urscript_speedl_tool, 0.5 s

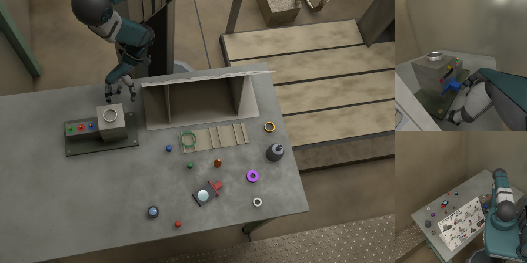R -175 1236 590, 15 77 -63, -97 -2 -25, 41, tips 15 8 125, 14 85 126, 6 43 74. Base. Camera 1296, 7 93 36, 100 -8 0

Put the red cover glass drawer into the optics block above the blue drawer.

speedl(in_tool([0.072, 0.010, -0.080, 0.00, 0.00, 0.01]), a=5)
rq_move(146)
set_thumb([0.000, 0.000, 0.000])
set_index([-0.003, 0.000, 0.000])
set_middle([0.000, 0.000, 0.000])
set_base([0.000, 0.000, 0.000])
